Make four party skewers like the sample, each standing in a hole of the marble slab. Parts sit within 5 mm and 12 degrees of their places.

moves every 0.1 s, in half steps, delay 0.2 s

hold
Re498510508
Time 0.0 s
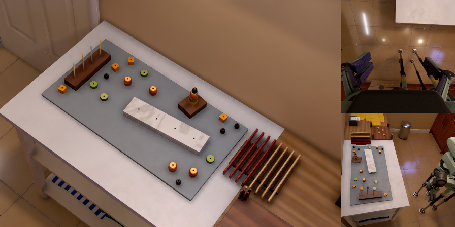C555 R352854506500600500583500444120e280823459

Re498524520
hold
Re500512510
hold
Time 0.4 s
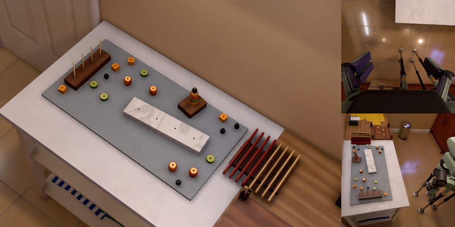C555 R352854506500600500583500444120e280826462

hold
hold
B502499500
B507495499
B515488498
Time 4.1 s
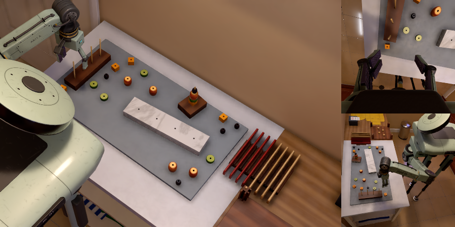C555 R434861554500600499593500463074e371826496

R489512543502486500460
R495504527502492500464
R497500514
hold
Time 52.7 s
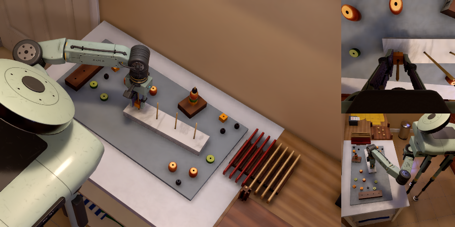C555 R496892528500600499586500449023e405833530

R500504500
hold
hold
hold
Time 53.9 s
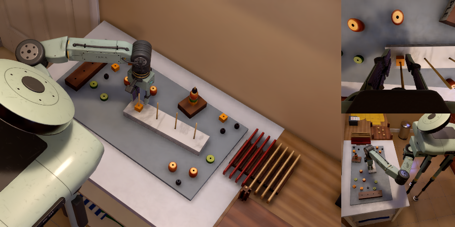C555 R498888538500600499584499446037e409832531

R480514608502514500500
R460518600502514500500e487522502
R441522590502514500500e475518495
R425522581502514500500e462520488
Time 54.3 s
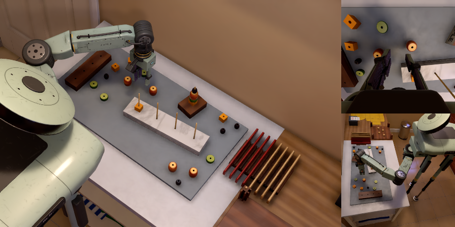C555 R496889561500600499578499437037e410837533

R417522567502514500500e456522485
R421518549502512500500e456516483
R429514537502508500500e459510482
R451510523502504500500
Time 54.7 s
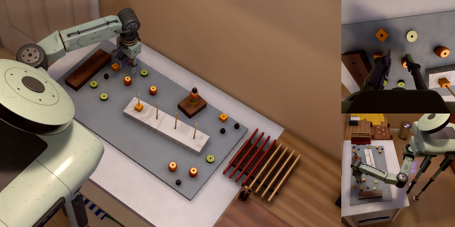C555 R480894577500600499571500429037e402841530

R471506513502502500500
R487502506500502500500
hold
hold
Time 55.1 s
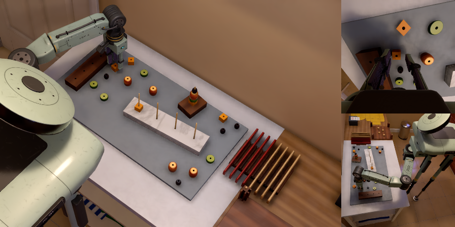C555 R470896582500600500568500427037e398843528

hold
R500518498
R500536498
R500536500500502500500
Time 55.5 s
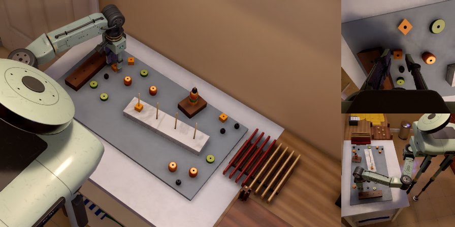C555 R470897581500600500568500427037e398844528

R500524502
R500512500
hold
hold
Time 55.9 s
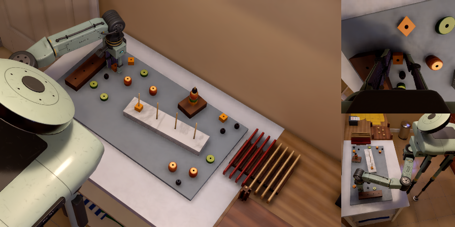C555 R470903582500600500567500426037e397847529

hold
R500500500500500500483
hold
hold
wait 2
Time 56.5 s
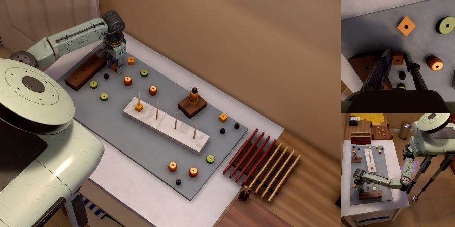C555 R470903581500600500567500426028e397847529

hold
R500492500
R502482498e502484498
R508466489500498500500
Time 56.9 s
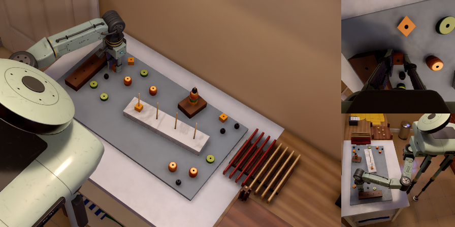C555 R470902581500600500567500426023e397847529

R517448475500496500500
R529438459500494500500
R540436443500492500500e509460496
R546440432500492500500e515456497
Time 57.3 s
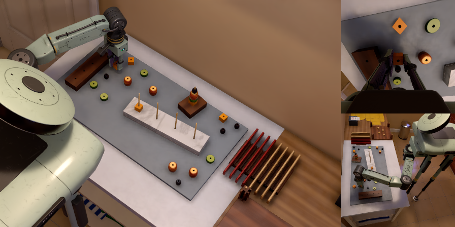C555 R474892577500600500569500428023e398841528

R549446428500490500500e520462500
R551450427498490500500e522464500
R552454425498490500500e526464501
R552456425498490500500e528464502
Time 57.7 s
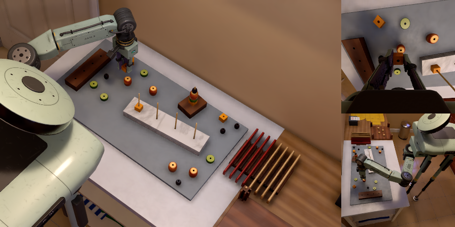C555 R485880561500600501574500433023e402832528

R554458421500490500500e534466503
R555460419500490500500e538462502
R555464419498490500500e541462500
R554468421498488500500e547482509
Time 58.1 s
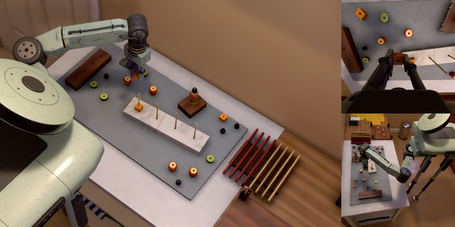C555 R496871544500600501579501439023e409824528

R555472419498488500500e554498517
R552478423498490500500
R546484434498492500500
R534490450498494500500e540502512
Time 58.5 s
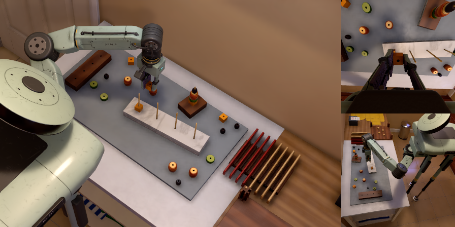C555 R508865527500600501584501446023e420820530

R523496466498496500500e531516516
R511500484e516516511
R505500493
hold
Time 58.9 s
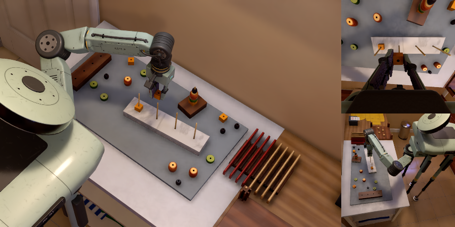C555 R514864520500600500586500449023e426821532

hold
hold
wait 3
R495516495
R492532490
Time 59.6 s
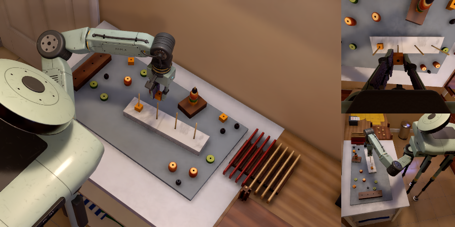C555 R514864519500600500586500449023e427821532

R495536493
R499536496
R500548498
R500564500e496522507
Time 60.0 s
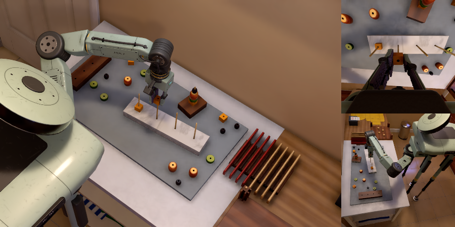C555 R513871518500600500586500449023e425825534

R500580502
R500584500
R500572500
R500556500
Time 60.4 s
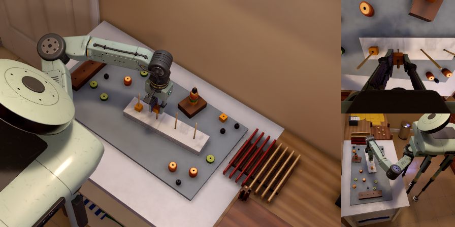C555 R513887518500600500586500448023e425831536

R500534500
R500516500502498498510
R500504500
R500500500500500500500
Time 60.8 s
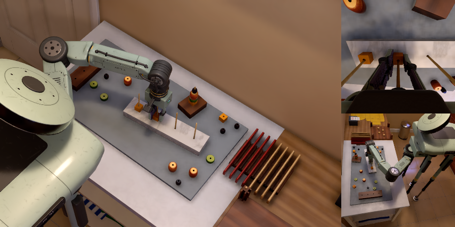C555 R513895518500600500586500449023e425836537

hold
hold
hold
R500484502e499486496
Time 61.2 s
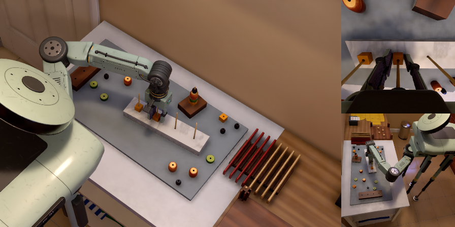C555 R513895518500600500586500449033e425836537

R502470511500498500500
R509468535500494500500
R516476562500488500504
R518486583500484500500
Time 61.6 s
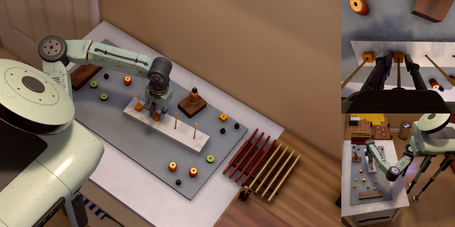C555 R514890521500600500587500451033e425833536

R514494595500482500500e508500502
R506504601500480500500e506502501
R498508602502480500500e502508502
R490512602502480500500e497514504
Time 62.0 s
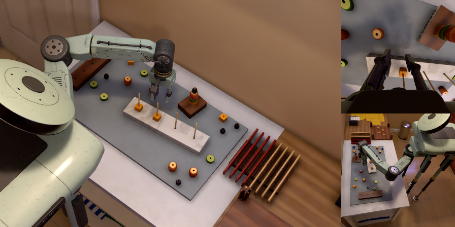C555 R516889540500600499593500462037e426834537

R480514598502480500500e493512503
R469516596502478500500e486508499
R457516591502478498500
R448514588502480498500
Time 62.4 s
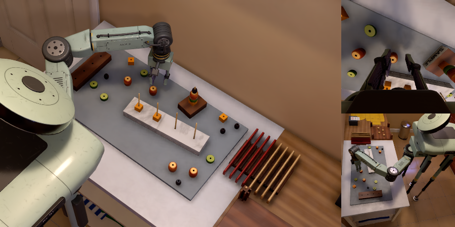C555 R512891562500600499597500477037e426836538

R441514582502480500500
R434514577502480500500e471506494
R429512571502480500500e471504494
R431506558502484500500e471506494
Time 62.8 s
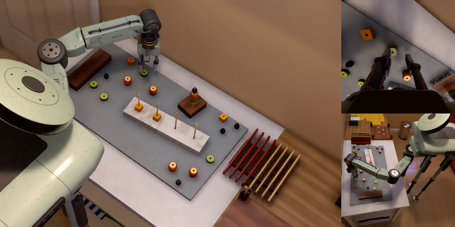C555 R500895580500600500600500492037e420839537

R445506542500488500500e475504493
R457504530500490500500
R474500517502494500500
hold
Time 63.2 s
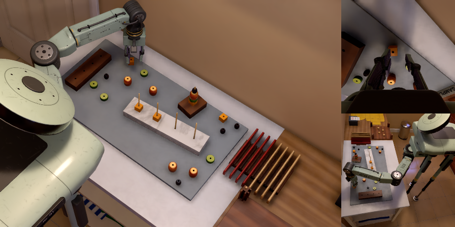C555 R487896590500600499600500502037e415841536

R498500502
hold
hold
R502518498
R502536498
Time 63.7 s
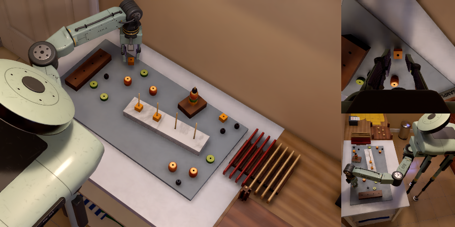C555 R486896590500600500600500503037e414840535

R502538500
R502524500
R500510500
hold
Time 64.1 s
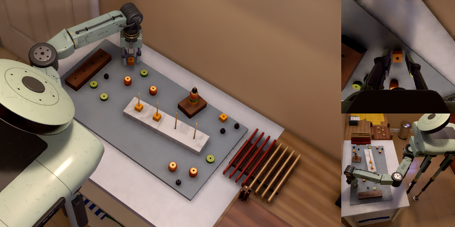C555 R486902590500600500600500503037e414844536

hold
hold
R500500498500500500484
hold
R500500500
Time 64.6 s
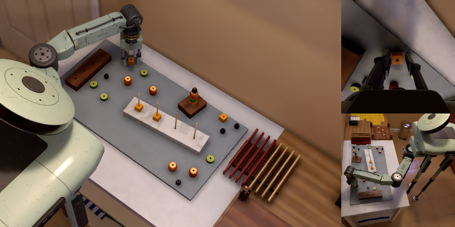C555 R486903590500600500600500503037e414844536

hold
hold
hold
R500494500
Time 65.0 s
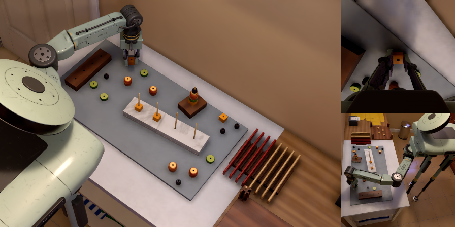C555 R486903590500600500600500503023e414844536

R502482498500500500497
R507464487500504500500e501476496
R516450469500506500500e501466494
R529442449500510500500e500466492
R538442432498514500500e504468493
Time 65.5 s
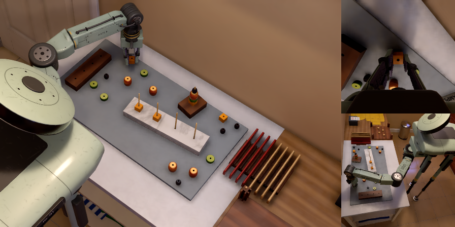C555 R487897588500600500600500501023e414840535

R542444421498516500500e507466493
R545450417500516500500
R546454413500518502500
R548456412498518502500
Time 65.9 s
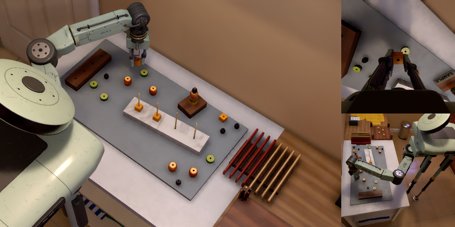C555 R495885573500600501600500491023e415833534

R549458410498518500500e527474499
R549460410498518500500e527470497
R549464408498518500500e533472498
R548466412498518500500e537478499
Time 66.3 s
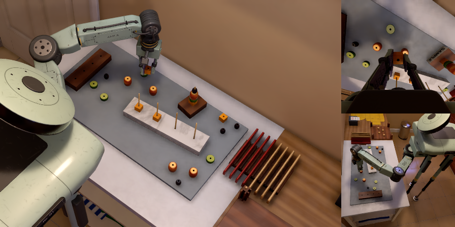C555 R506876554500600501598500478023e420827533

R549470410498518500500e543480500
R551470408498518500500e549478500
R549474408498518500500e551478498
R549478408500518500500e557484499
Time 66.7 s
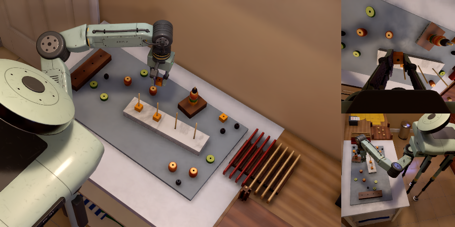C555 R517869535500600500594500465023e429822533

R545482415500518500500e564510509
R541488427498516500500e561516510
R531494445498512500500
R520498463
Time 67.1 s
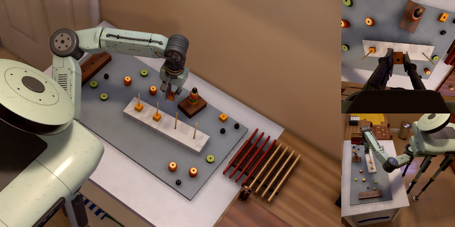C555 R527864516500600501588501453023e442822534

R510500480498504500500
R503500495
hold
hold
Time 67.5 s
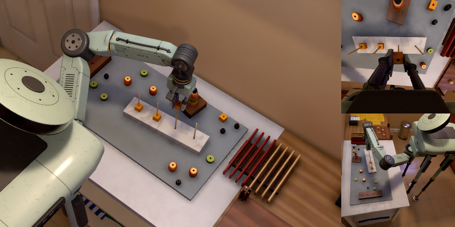C555 R531864509500600500586500449023e446821534

hold
hold
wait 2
R495516493500496500500
R493532486500492500500
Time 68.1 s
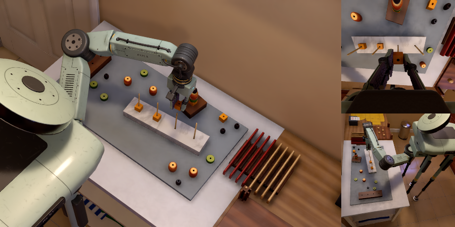C555 R531863509500600500586500449023e446821534

R494536491500494500500
R498534498
R500546500
R500564500e496522507
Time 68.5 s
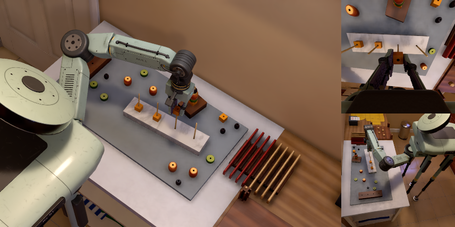C555 R530871507500600500588500452023e445824535

R500580502
R500582500
R500572500
R500554500
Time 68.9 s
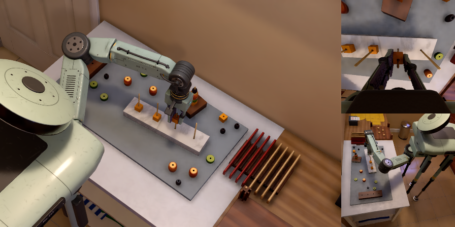C555 R530887507500600500588500452023e445831537

R498534500
R500516500502498498510e498498500
hold
R500500500500500500500
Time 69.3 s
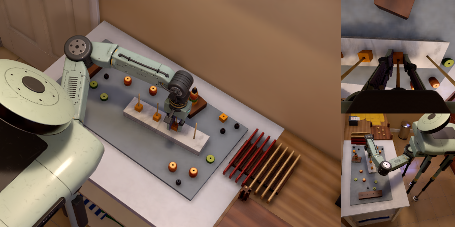C555 R530895507500600500588500452025e445834539

hold
hold
hold
R500482500
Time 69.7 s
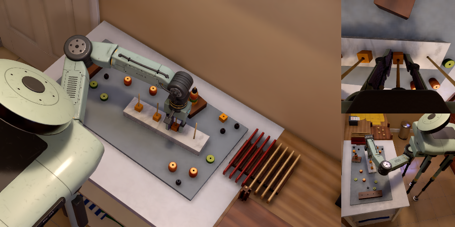C555 R530895507500600500588500453033e445834539

R500462500
R500436500
R500416500e498462487
R502402500e501454484
